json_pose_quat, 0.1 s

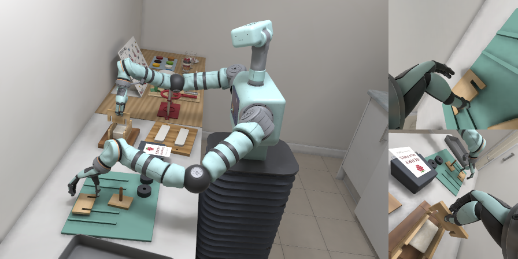R 583 -54 1028, 2 -11 -99, 14 98 -10, 2, tips 14 31 105, 18 46 105, 3 44 103. L 635 359 915, 1 23 -97, -100 1 -1, 70, tips 13 2 105, 18 -80 105, 4 -80 105. Base. Camera 376 1251 1710, -8 -87 -48, -99 2 13
{"right": {"position": [0.583, -0.054, 1.028], "rotation": [0.015, 0.069, 0.996, -0.053], "gripper": 0.002, "thumb": [0.014, 0.031, 0.105], "index": [0.018, 0.046, 0.105], "middle": [0.003, 0.044, 0.103]}, "left": {"position": [0.635, 0.359, 0.915], "rotation": [0.084, -0.700, 0.705, 0.077], "gripper": 0.070, "thumb": [0.013, 0.002, 0.105], "index": [0.018, -0.080, 0.105], "middle": [0.004, -0.080, 0.105]}, "base": [0.000, 0.000, 0.000]}

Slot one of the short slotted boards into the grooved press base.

{"right": {"position": [0.583, -0.051, 1.023], "rotation": [0.034, 0.008, 0.998, -0.047], "gripper": 0.000, "thumb": [0.015, 0.056, 0.094], "index": [0.017, 0.034, 0.099], "middle": [0.004, 0.034, 0.097]}, "left": {"thumb": [0.013, 0.001, 0.104], "index": [0.018, -0.081, 0.105]}}
